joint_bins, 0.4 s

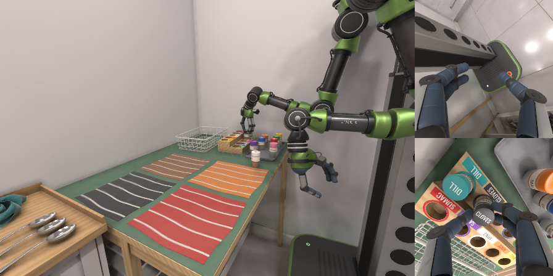R joints -2 5 105 -25 -79 -142, 542 -252 864, 0 0 -100, -79 62 0, 30, tips 0 -26 145, 12 21 147, -12 22 146. L joints 7 -34 127 -15 -98 -150, 148 239 808, -60 -22 -77, 51 64 -58, 53, tips 0 35 146, 12 -34 146, -12 -34 146. Torso joints 632. Base. Camera 217 912 1127, 45 -86 -25, -89 -45 -4

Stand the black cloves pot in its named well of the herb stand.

128 128 127 128 129 129 33 128 123 129 128 132 129 128 133 130 128 128 128 128 128 128 107 128 128 128 128 128 128 128 128 128 128 128 128 128
